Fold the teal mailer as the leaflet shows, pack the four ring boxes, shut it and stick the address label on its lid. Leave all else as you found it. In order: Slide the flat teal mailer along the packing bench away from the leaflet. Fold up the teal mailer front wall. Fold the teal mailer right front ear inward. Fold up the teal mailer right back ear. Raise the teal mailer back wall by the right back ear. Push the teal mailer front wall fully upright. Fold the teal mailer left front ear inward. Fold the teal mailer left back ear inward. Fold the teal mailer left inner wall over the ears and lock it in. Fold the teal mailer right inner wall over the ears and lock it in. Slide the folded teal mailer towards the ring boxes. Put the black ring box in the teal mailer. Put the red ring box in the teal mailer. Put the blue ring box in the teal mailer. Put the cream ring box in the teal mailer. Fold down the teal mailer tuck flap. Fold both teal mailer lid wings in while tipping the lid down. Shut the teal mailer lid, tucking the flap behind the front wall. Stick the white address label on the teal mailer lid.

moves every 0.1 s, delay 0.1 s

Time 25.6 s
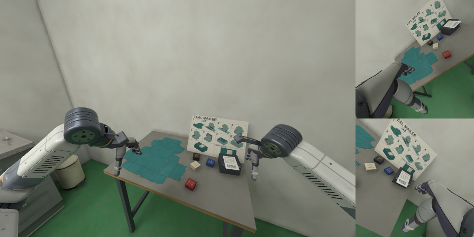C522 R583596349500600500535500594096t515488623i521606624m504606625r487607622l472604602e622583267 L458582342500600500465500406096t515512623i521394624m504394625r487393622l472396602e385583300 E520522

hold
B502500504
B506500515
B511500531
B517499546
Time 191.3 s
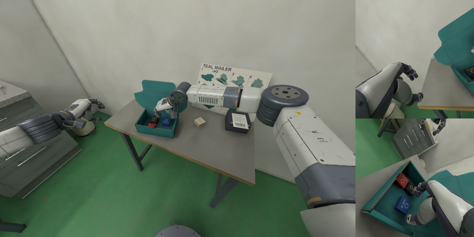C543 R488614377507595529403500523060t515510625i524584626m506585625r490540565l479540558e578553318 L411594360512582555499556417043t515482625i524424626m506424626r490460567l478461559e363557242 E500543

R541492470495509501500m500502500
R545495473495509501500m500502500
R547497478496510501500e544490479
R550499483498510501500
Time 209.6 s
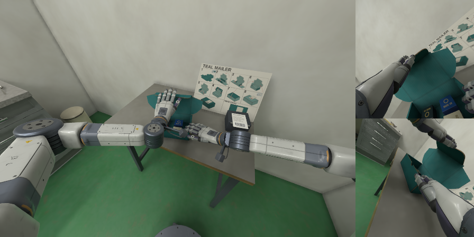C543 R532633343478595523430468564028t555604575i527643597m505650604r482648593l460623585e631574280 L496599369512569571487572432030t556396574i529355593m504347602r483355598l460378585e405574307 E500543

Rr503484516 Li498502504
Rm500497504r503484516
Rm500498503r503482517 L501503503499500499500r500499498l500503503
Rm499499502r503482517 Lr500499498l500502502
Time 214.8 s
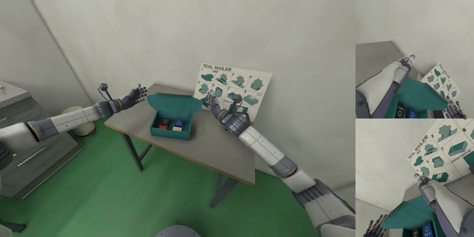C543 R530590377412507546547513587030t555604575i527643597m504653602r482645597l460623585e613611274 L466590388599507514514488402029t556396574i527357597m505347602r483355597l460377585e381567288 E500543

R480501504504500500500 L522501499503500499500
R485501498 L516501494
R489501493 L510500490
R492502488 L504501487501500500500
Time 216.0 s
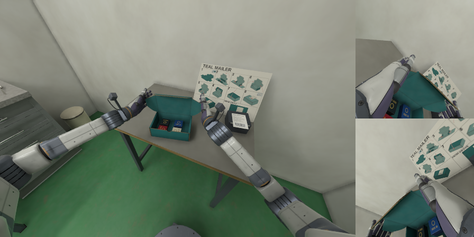C543 R519591372417506556556508583030t555604575i527643597m504653602r482645597l460625583e596624272 L476591379597506523523492403029t556396574i527357597m505347602r483355597l460375582e383586282 E500543

R496500500l500496504 Ll499504505
R490500497500502502500l500496505 L510500494500498499500l499505505
R483500494500506502500l500496505 L516500488500494499500
R476499491500506502500 L521500484499493498500l500505506
R474499493l500495505 L521499485l500504505
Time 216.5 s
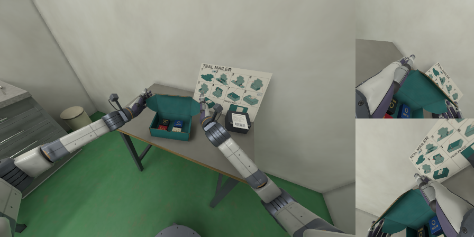C543 R517591371419506559559508580030t555604575i527643597m504653602r482645597l460624584e591627271 L478591378596507527527493404029t556396574i527357597m505347602r483355597l460377585e384590280 E500543

R476500496 L520499489
R480501499500498502500e485504503 L520500492500502497500l500501501
R483500500501497504500l499500500e490502503 L518500494500504496500l501501501
R484499500501496504500 L516500494499505495500l501500501
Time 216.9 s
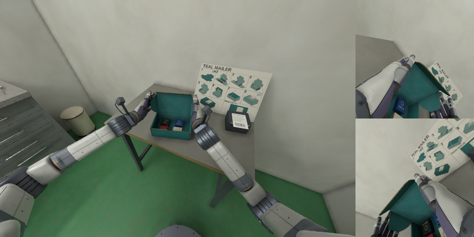C543 R508591369421505561561509579030t555604575i527643597m504653602r482645597l460621587e581630271 L485591373595505530531491405029t556396574i527357597m505347602r483355597l459379588e388598279 E500543

R488500500 L512500496l500501502
R492501500500497502500 L509500497
R494501500m501498502 Lr499502503l500502502
Ri500497504
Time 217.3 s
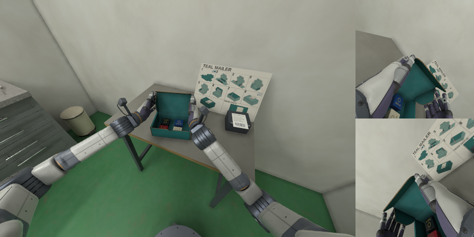C543 R505590369420503560560509580032t555604575i527646593m504655600r482648594l460622586e579631272 L488590372596503529529490405031t556396574i527354594m505346601r483352594l460377585e389600279 E500543

Ri500496505m501497503r500496504l499499502 Li500503504r499503504
Rm500497504r500496505 Li500504505m500502502r499505506
Ri499495506r501495506 Lm499502503r499506507
R495501500i499494507r500495506l500499501 L507501498i499505506l499500499
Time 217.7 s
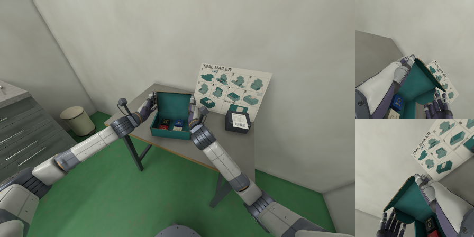C543 R505590369420503560560510580032t555604575i527646593m505655600r482648594l460623586e579631272 L488590372596503529529490405031t556396574i527354594m505346601r483352594l461379588e390600279 E500543

R494505495504496501500i499494507m500496505r500494507l500498502 L507505493504503498500m499502503r499506507l499500498
R493511489509494500500i499494507m500496504r500493508l500499501 L506510486509502497500i499506506m500501501r499507508l499499498
R492516483512494500500i499493507 L505515480512502496500i500506506l499499497
R491517482512494500500i498493508r500493508 L505516478511502496500i499506507r499507508l499499496
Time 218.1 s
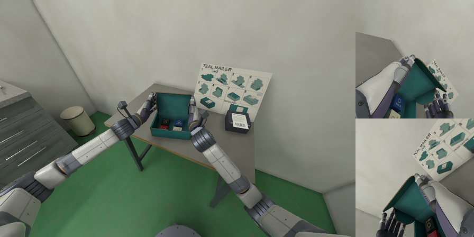C543 R505592367420500560560505580031t555604575i528645595m505654601r483647595l461621588e579632268 L487592370595501530530496405031t556396574i527355595m504346601r483353595l461379588e391605276 E500543

R490516481509495500500m499497504l499501498 L504516478509503496500m499502502r499508508l499498495
R489515481506495500500r498493508l499501498 L504515478505503497500l499498495
R489513480501495501500i497493508r497492508l499501497e500505479 L503514477i498506507m499502502r497509509l499499497
R489512479497495503500m498497503e505502485 L504512476496504498500m499502502l499500498
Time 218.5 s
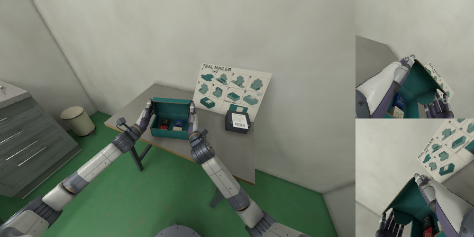C543 R504597360419494558559492581031t555604575i528645596m506654602r484646596l460620588e576638255 L486597363595494531531508405030t556396574i528356596m505347602r484353595l460377583e397619263 E500543

R489510479491495504500r497492508l500502496 L504510477491504499500l500502503
R489508481487496504500i499494506m498497503l500502496 L503508478487504500500l501501503
R490506484483496504500r498492509l500503494 L504506481483504501500r498509510l501501503e471470508
R491506487481496504500m497497504l500503496 L504505485480504501500i500504504r498509510l501501503e470463516
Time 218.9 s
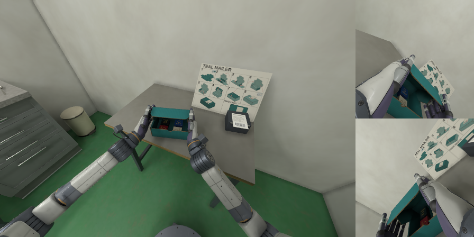C543 R503600352419497559559500581030t555604575i525642598m506654601r482646596l460621588e577639250 L485600355595497531531501405029t556396574i526358599m505347602r482354595l459377583e393618257 E500543

R493505491480495504500i500497503r500492509 L504504489479503501500m498502502r499509510e474461521
R494504493480496504500i500498502m496496505r501492508l500500501 L504504492479503501500i500499498r500509510l500500501
R495503496486496503500i501504496m496494506r502494506l500499501 L504504495485503501500i501496495m497503503
R494503497492497502500i501505494m495494506r503494506 L503503497i501495495r502508508
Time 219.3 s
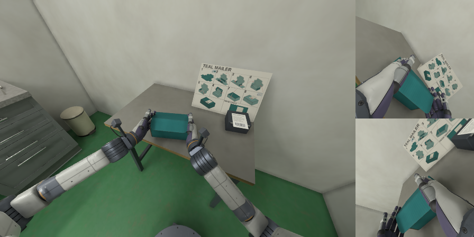C543 R502602349418507557557522579028t555604575i525638603m506656600r479643599l462623585e578637254 L485602351595507530531479407027t556396574i526362602m507345600r479356598l461378586e384605263 E500543

R495503499i501505494r503495505l498500499 Lm495503504r503507507l498499499
Rm494494507r504496504l497501499 Lm494504505l497499498
Rm493493507l496500500 Lr504506506l496499498
Rm493493508r505496503l496500499 Lm494505506r505506506
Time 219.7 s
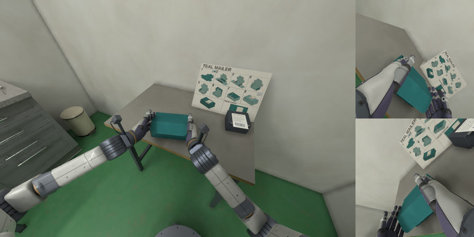C543 R501602348418511556557526578031t555604575i526643597m507655599r480643600l462622586e578637256 L485602350595511529531475408030t556396574i527357597m507345600r479358601l462378586e382602265 E500543

R497499501497498503500m492492508r505497503l495500499 L503500500496501498500i500500499m493505506r505505505l496499498
R497493505492498504500r505497503 L504493504491501499500r506505505l495499498
R498486509488498504500m491491509r505498503 L505486508487502499500m493506507
R498482511486498504500m491492508r506498503l498501498e494488537 L505482511486502500500m492506506r506504504l497499498
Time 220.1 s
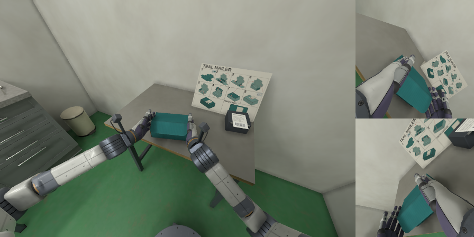C543 R502601349418512556557529577030t555604575i526643597m506655600r480643599l460622586e577637258 L485601351595512529531471409030t556396574i527357597m507345600r480359602l460378586e382600267 E500543

R497480511486497504500m491492509r506498502l502500500e500483543 L505481511486502500500r506503503l500499499
R498480512486497504500r506498502e502479544 L505480511486502500500m492506506r507503502l502500501
R501483509488498504500m491491509r506498502e502482535 L502483509487502500500m492506506r507502501l503500501
R509489503493498503500m491491509 L492489506r507501500
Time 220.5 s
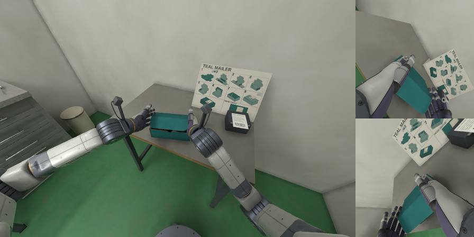C543 R502594353418519553556544571030t555604575i526643597m505655600r482644599l459623585e576631272 L486595355595519527532457416030t556396574i527357596m506346601r481359602l458376584e381591276 E500543

R519493498497498502500r505498502 L480492504496502499500m492506506r507498498
R530487495498498502500 L470487505498501499500r506498498
R534481496497499501500m497497503r499500500 L466480506498501499500m496502501r503498498e483473486
R531479497497499501500m504505495r497503497 L470479506497500500500m501498498r498497498e485474488
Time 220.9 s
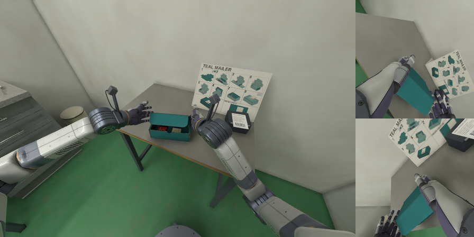C543 R509590353417521551554549568026t555604575i526643597m498647609r486642600l460622585e580628276 L480590357595521524531450419027t556396574i527357596m499352607r487358600l460377585e378584275 E500543

R522484499m503506493r497503497 L478483505m502497497r497497498
R511491499m506507493 L489491503m503497497
Lm504496496r497499499
L500500500r498499498
